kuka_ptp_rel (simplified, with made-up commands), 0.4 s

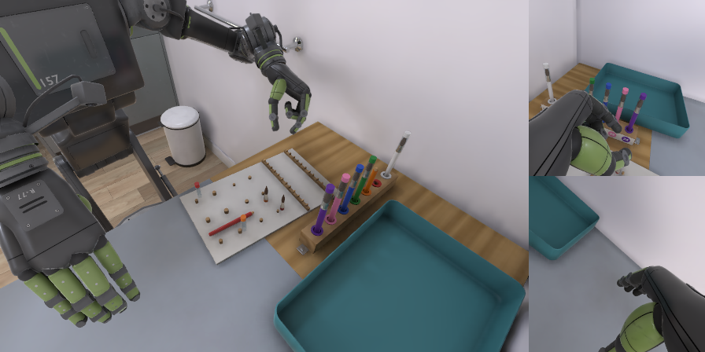R joints 73 34 -57 109 -132 99 -122, 524 -130 245, 0 0 -100, 100 0 0, 96, tips 15 -12 123, 21 106 124, 4 106 125, -13 107 122, -28 104 102. L joints 7 60 2 130 50 -62 83, 472 268 233, 37 -63 -68, -87 -49 -2, 12, tips 15 -28 125, 15 -66 125, 6 -43 74, -10 -40 66, -22 -39 59. Torso joints 426. Base. Camera 769 -98 570, -48 49 -73, 70 71 2

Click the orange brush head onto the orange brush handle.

R: PTP_REL {A1 0.00, A2 0.02, A3 0.01, A4 0.05, A5 0.01, A6 0.02, A7 0.02}
L: PTP_REL {A1 -1.77, A2 -2.92, A3 -10.41, A4 0.16, A5 -10.86, A6 -1.36, A7 -2.25}
L: GRIP(12.2)
